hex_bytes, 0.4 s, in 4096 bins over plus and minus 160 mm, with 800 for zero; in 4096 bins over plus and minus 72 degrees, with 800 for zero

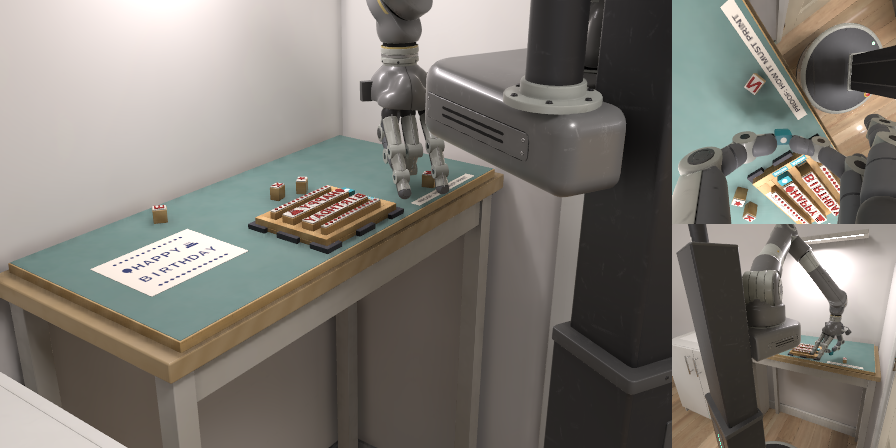R 99 463 1312, 2 100 -8, 26 -8 -96, 14, tips 0 -21 158, 30 109 169, 0 17 161, -30 108 171. Base. Camera 1387, -1 39 92, 100 1 0

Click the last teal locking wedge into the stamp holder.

58E9627917FF842505FF480080E8018007AB8298007E67F98007D0819800800800
